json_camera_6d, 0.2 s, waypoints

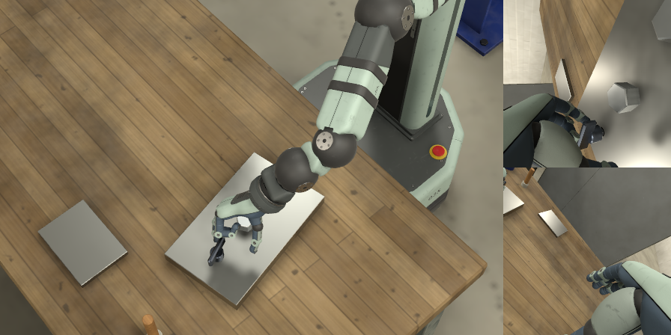R -104 -388 1458, 3 51 86, -76 57 -31, 81, tips 13 -10 103, 18 89 104, 3 90 105, -11 90 102. L -28 127 1431, -8 86 50, 93 24 -27, 36, tips 13 -6 104, 13 -72 105, 6 -37 62, -9 -34 55. Camera 1353, -3 -51 -86
{"right": {"position": [-0.104, -0.388, 1.458], "rotation": [0.646, 0.646, -0.407, -0.763, 0.568, -0.309], "gripper": 0.081, "thumb": [0.013, -0.010, 0.103], "index": [0.018, 0.089, 0.104], "middle": [0.003, 0.090, 0.105], "ring": [-0.011, 0.090, 0.102]}, "left": {"position": [-0.028, 0.127, 1.431], "rotation": [0.354, -0.442, 0.824, 0.932, 0.239, -0.273], "gripper": 0.036, "thumb": [0.013, -0.006, 0.104], "index": [0.013, -0.072, 0.105], "middle": [0.006, -0.037, 0.062], "ring": [-0.009, -0.034, 0.055]}}

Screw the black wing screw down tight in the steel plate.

{"right": {"position": [-0.104, -0.388, 1.458], "rotation": [0.646, 0.646, -0.407, -0.763, 0.567, -0.310], "gripper": 0.081, "thumb": [0.013, -0.010, 0.103], "index": [0.018, 0.089, 0.104], "middle": [0.003, 0.090, 0.105], "ring": [-0.011, 0.090, 0.102]}, "left": {"position": [-0.017, 0.132, 1.428], "rotation": [0.348, -0.445, 0.825, 0.935, 0.232, -0.269], "gripper": 0.032, "thumb": [0.013, -0.009, 0.104], "index": [0.013, -0.070, 0.105], "middle": [0.006, -0.037, 0.062], "ring": [-0.009, -0.034, 0.056]}}
